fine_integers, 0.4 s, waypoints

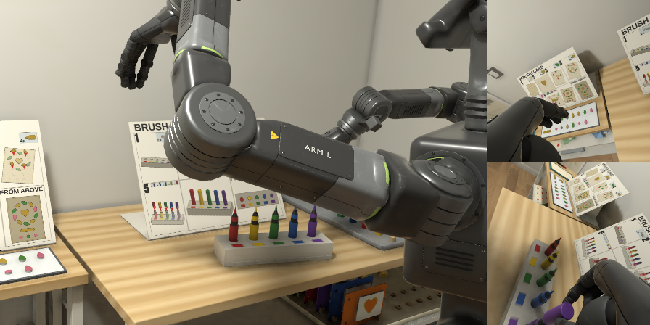R 404 -162 178, 3 2 -100, 77 63 3, 7, tips 15 32 124, 15 61 125, 7 45 63, -10 43 56, -22 42 51. L 499 282 418, 0 0 -100, -100 0 0, 96, tips 15 12 123, 21 -106 124, 4 -106 125, -13 -107 122, -28 -104 102. Base. Camera -176 999 543, 55 -80 -25, -81 -58 8
40370,-16223,17770,13395,28232,463,658,1498,3151,12402,1539,6110,12540,679,4508,6285,-1045,4339,5551,-2198,4161,5087,49905,28158,41753,22208,-22209,-34,9600,1505,1199,12309,2111,-10565,12424,396,-10619,12530,-1255,-10691,12154,-2815,-10437,10222,0,0,0

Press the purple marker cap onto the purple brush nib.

40203,-16598,17084,13474,28199,470,0,1684,5103,11714,1912,4197,11847,675,4524,6301,-1069,4374,5526,-2153,4156,5085,49906,28168,41753,22214,-22214,-22,9600,1502,1196,12309,2112,-10565,12424,395,-10618,12530,-1257,-10691,12154,-2817,-10436,10223,-21,17,2
